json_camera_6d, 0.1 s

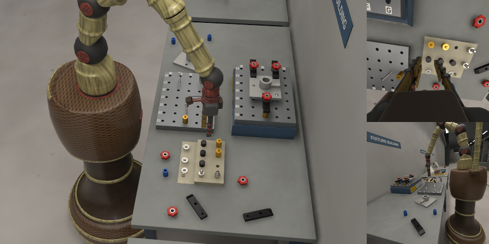R 100 25 1725, -1 66 75, 9 75 -66, 37. Base. Camera 1427, 0 -67 -74
{"arm": {"position": [0.100, 0.025, 1.725], "rotation": [0.996, -0.066, 0.067, 0.094, 0.749, -0.656], "gripper": 0.037}, "base": [0.000, 0.000, 0.000]}

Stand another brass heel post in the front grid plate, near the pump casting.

{"arm": {"position": [0.133, 0.062, 1.704], "rotation": [0.988, -0.116, 0.103, 0.155, 0.737, -0.658], "gripper": 0.037}, "base": [0.000, 0.000, 0.000]}
